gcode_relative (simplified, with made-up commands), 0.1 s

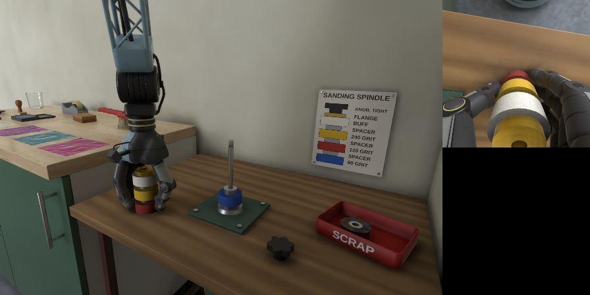R 633 150 27, -1 0 -100, -31 95 0, 53, tips 0 -37 176, 30 28 178, 0 39 178, -30 28 177. Base. Camera 343 -402 335, 67 68 -28, 71 -70 0

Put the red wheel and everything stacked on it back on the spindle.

G91 G1 X-0.3 Y-0.2 Z0.7 A0.6 B0.2 C0.0 S37.0
M100 (thumb) 0.0 1.4 -0.9
M100 (index) 0.0 -1.7 -0.5
M100 (middle) 0.0 -1.7 -0.5
M100 (ring) 0.0 -1.2 -0.5
